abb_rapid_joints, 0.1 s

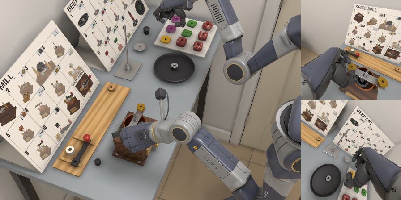R joints -3 41 26 96 -3 -99 -24, 552 -298 212, 0 0 -100, 100 0 0, 22, tips 16 21 106, 17 73 108, 6 44 74, -10 40 66, -21 39 59. L joints 25 5 -39 111 -13 -65 73, 525 131 139, 45 -46 -76, -72 -69 -1, 11, tips 18 -28 108, 18 -64 108, 6 -43 64, -10 -41 58, -21 -40 53. Torso joints 682. Base. Camera 193 744 1127, 25 -59 -77, -93 -38 -1
T_ROB_R: MoveAbsJ [-2.6,41.3,25.7,96.1,-3.2,-99.3,-24.1], vmax, fine, tool0;
T_ROB_R: g_MoveTo 22.5;
T_ROB_R: Set_thumb [16.1,20.8,106.5];
T_ROB_R: Set_index [16.7,73.0,107.9];
T_ROB_R: Set_middle [6.4,43.6,74.1];
T_ROB_R: Set_ring [-10.1,40.1,65.9];
T_ROB_R: Set_little [-21.0,39.3,59.5];
T_ROB_L: MoveAbsJ [25.0,5.5,-38.8,110.9,-12.6,-64.8,72.9], vmax, fine, tool0;
T_ROB_L: g_MoveTo 11.2;
T_ROB_L: Set_thumb [18.0,-27.6,107.7];
T_ROB_L: Set_index [18.2,-64.0,108.3];
T_ROB_L: Set_middle [6.2,-43.5,64.3];
T_ROB_L: Set_ring [-9.5,-40.8,57.7];
T_ROB_L: Set_little [-21.3,-40.5,52.5];
Set_torso [681.6];
Set_base [0.0,0.0,0.0];

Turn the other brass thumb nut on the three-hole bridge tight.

T_ROB_R: MoveAbsJ [-2.6,41.3,25.7,96.1,-3.2,-99.3,-24.2], vmax, fine, tool0;
T_ROB_R: g_MoveTo 22.7;
T_ROB_R: Set_thumb [16.1,20.7,106.5];
T_ROB_R: Set_index [17.6,73.4,108.0];
T_ROB_R: Set_middle [6.4,43.5,73.4];
T_ROB_R: Set_ring [-10.2,40.2,65.3];
T_ROB_R: Set_little [-21.3,39.3,58.8];
T_ROB_L: MoveAbsJ [29.0,5.8,-36.5,110.5,1.7,-62.4,56.6], vmax, fine, tool0;
T_ROB_L: g_MoveTo 0.0;
T_ROB_L: Set_thumb [19.6,-45.9,97.4];
T_ROB_L: Set_index [21.5,-43.9,97.2];
T_ROB_L: Set_middle [6.2,-44.5,62.6];
T_ROB_L: Set_ring [-10.5,-41.7,55.9];
T_ROB_L: Set_little [-21.3,-41.3,50.7];
Set_base [-0.1,0.2,0.0];
